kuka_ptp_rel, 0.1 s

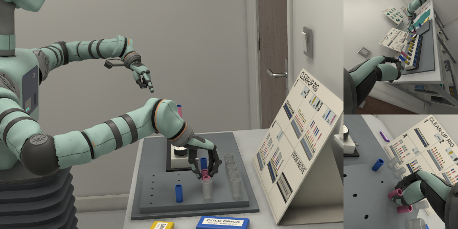R joints 48 63 -30 92 83 -71 33, 597 -311 60, 6 2 -100, 95 31 6, 15, tips 13 24 105, 20 51 106, 6 52 105. L joints 9 89 4 122 122 -53 -8, 428 287 145, 17 -20 -97, -62 74 -26, 0, tips 28 -65 80, 24 -92 102, 5 -34 53. Torso joints 238. Base. Camera 549 -1659 576, -2 97 -26, 100 0 -7

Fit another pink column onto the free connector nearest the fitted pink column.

R: GRIP(6.6)
R: SET_thumb({thumb_x 0.0, thumb_y 2.0, thumb_z 0.0})
R: SET_index({index_x 0.0, index_y -1.7, index_z 0.1})
R: SET_middle({middle_x 0.0, middle_y -1.5, middle_z 0.0})
